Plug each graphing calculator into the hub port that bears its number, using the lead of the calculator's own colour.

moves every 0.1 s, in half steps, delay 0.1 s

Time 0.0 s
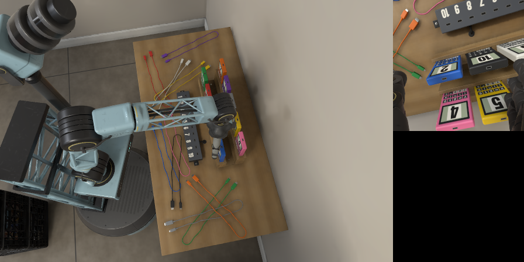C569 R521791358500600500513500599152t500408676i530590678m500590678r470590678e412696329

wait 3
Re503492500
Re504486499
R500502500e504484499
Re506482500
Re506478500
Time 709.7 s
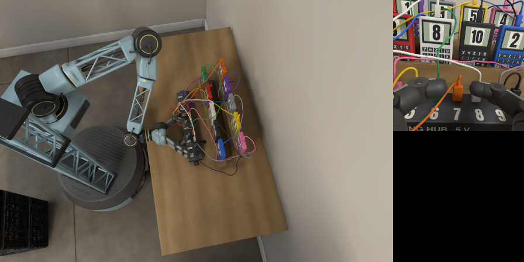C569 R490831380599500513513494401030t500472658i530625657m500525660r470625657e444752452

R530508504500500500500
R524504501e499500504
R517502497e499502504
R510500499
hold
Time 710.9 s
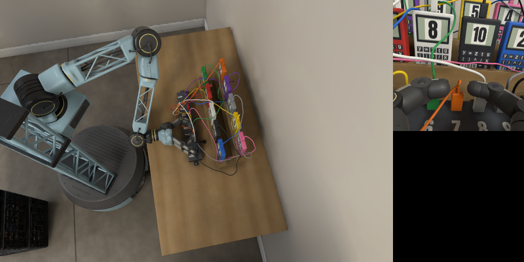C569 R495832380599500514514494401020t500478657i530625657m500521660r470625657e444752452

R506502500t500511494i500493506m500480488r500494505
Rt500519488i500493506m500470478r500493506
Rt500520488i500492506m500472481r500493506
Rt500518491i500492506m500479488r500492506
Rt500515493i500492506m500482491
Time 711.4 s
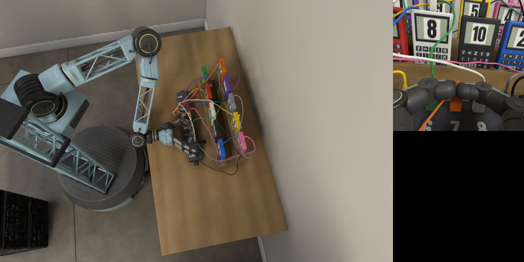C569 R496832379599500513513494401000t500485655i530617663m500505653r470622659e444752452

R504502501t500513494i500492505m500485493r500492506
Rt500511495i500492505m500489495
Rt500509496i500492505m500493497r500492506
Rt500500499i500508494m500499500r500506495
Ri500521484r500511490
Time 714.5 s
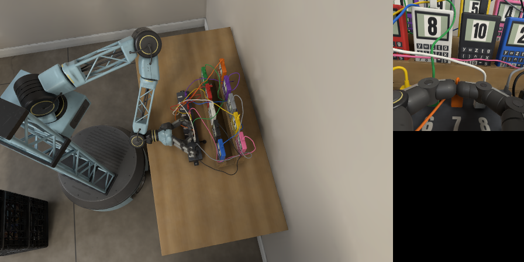C569 R495834380599500514514495401000t500485656i530626656m500506657r470624658e444753451

Re496504507
hold
R506502500
hold
hold
R503506500
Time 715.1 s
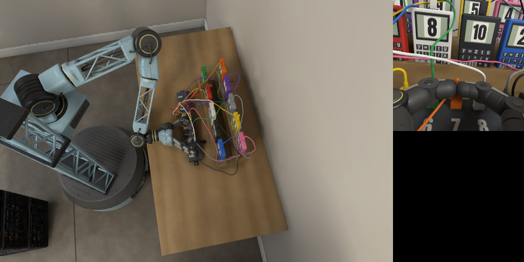C569 R496833379599500514514494401000t500485657i530626656m500506657r470624658e444753452

R500510500
R500518500
R501524501
R503528500
R503532500
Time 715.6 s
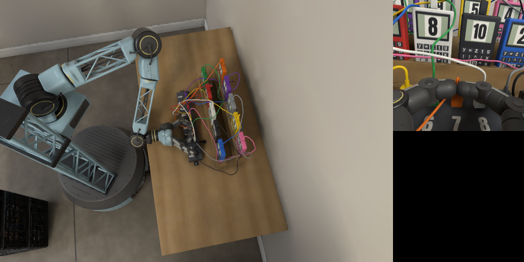C569 R495834380599499514513494401000t500486657i530626656m500506657r470624658e444754451

hold
hold
R506522500
R506512500
R506506500
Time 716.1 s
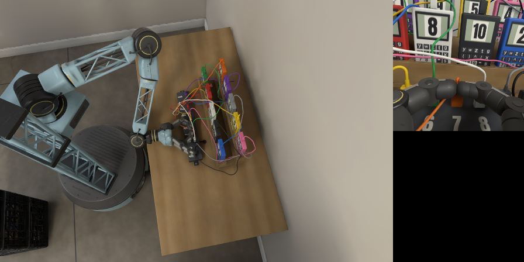C569 R495834380599500513513495401000t500486657i530626656m500506657r470624658e444754451

R504502501
R503502500
R503502500
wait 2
R503500500
R503498500
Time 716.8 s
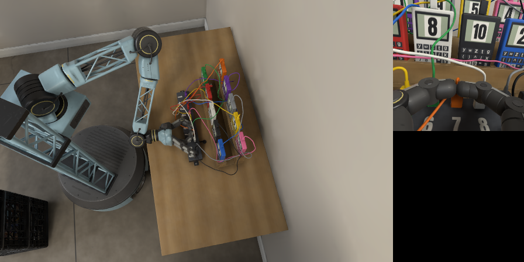C569 R495833380599500513513494401000t500485657i530626656m500506657r470624658e444753451

R503498500
hold
hold
R500498500t500500501i500499501m500508503r500502498
Rt500496501m500513504
R501498501t500491501m500518504
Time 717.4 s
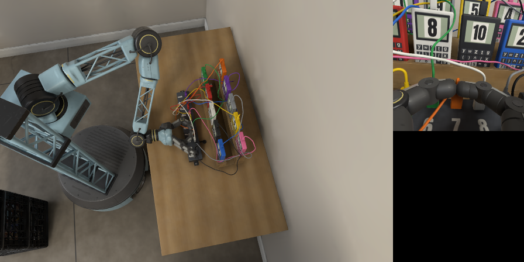C569 R495833380599500513513494401000t500485658i530625656m500507657r470624658e444752451

R503498500t500487500m500516502
R500498500t500484500m500509499
R500498500t500485500m500504499
Rt500488501
R500500503
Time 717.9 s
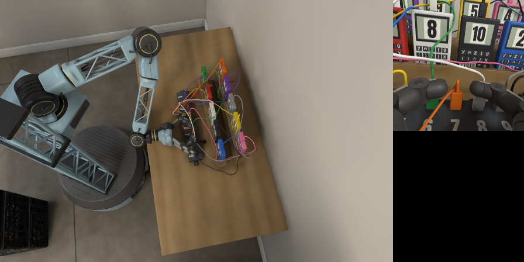C569 R495832379599500513513494401031t500471657i530625657m500526660r470623658e444752451

R494500503t500495502m500499500e497502506
R487498504t500497502e496500510
R476494501t500500502e497502506
R469490497t500505501
R465486493t500507500
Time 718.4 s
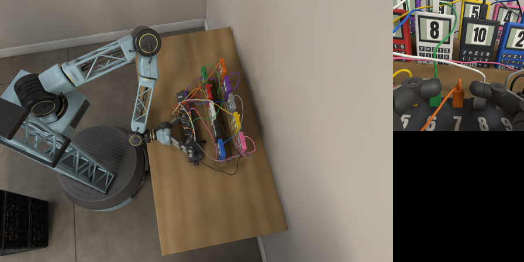C569 R492831380599500513513494401037t500465658i530625657m500525660r470623658e444752452

R465484493500500503500
R472486494499498513500
R480488497497498525500
R482488499496496535500e472452537
R480486500496494541500t500501500e466444540
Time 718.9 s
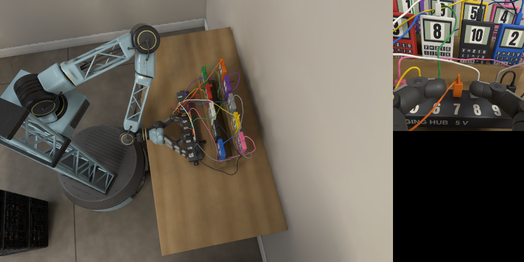C569 R484828378599510514514494401031t500471658i530625657m500525660r470623658e442748454

R479486499494494542500e463444540
R479486499494494542500e462442538
R479488501493492544500e462444530
R479488501493490544500e463446528
R477490500493492538500e467456524
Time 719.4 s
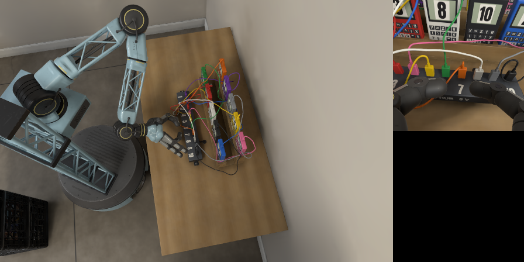C569 R478826378586547519522497403030t500472658i530625657m500525660r470623658e433733463

R477492500493492530500e476468516
R480492503496494518500e483480511
R480496503499496510500e493492504
Re499498501
R497500500
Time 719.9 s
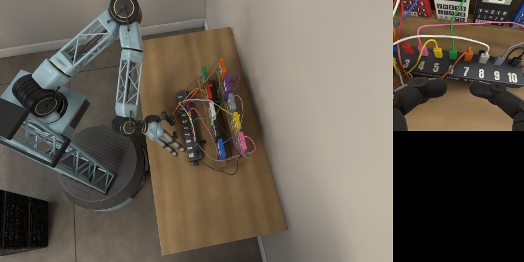C569 R472824379572566521529499404030t500472658i530625657m500525660r470623658e428725467

R500500500
hold
hold
hold
hold
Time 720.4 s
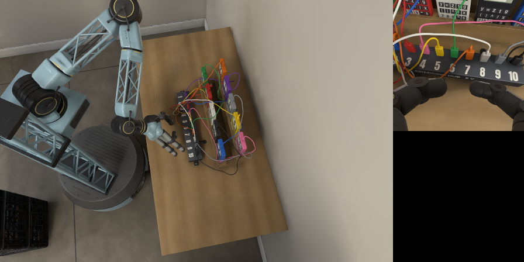C569 R472824379571567521529499404030t500472658i530625657m500525660r470623658e428725467

hold
hold
hold
hold
hold
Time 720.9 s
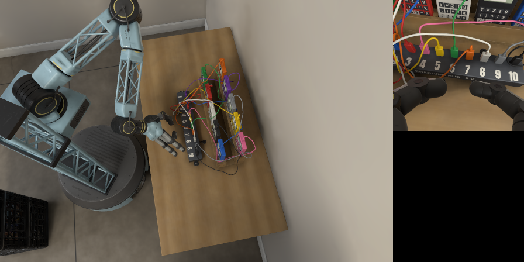C569 R472824379571567521529499404030t500472658i530625657m500525660r470623658e428725467

done
